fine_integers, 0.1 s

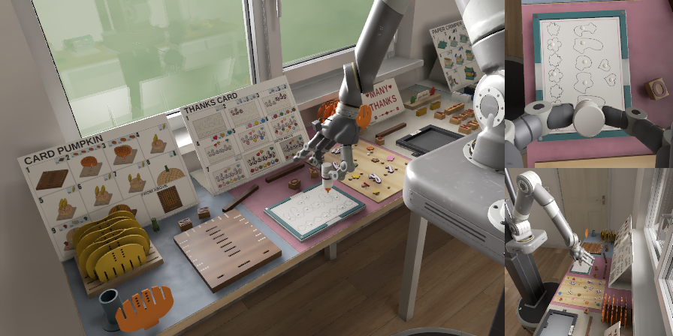R 483 87 101, 1 39 -92, 100 -3 0, 25, tips 0 -27 157, 30 109 170, 0 22 160, -30 109 170. Base. Camera -277 681 701, 78 -37 -51, -48 -87 -10
48335,8663,10096,-20378,-19697,-4103,2526,0,-2661,15730,3034,10888,16971,0,2195,15997,-3034,10885,16973,0,0,0

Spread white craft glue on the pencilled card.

48479,9191,9086,-20369,-19701,-4125,1070,0,-2402,15624,3034,11101,16818,0,1631,15741,-3034,11100,16819,24,1,-2
